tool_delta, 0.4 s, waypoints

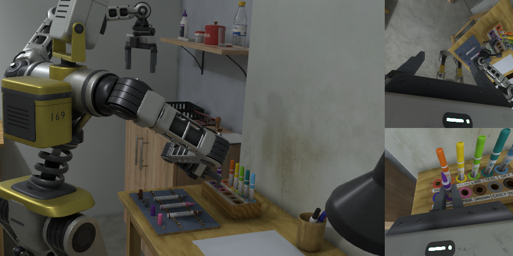R 122 563 1620, 80 49 33, 38 0 -93, 14. L -184 200 1764, 0 100 0, 81 0 -58, 110. Base. Camera 1400, 1 23 97, 100 -6 0

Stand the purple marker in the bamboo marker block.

R497500501500499499512 L500500500
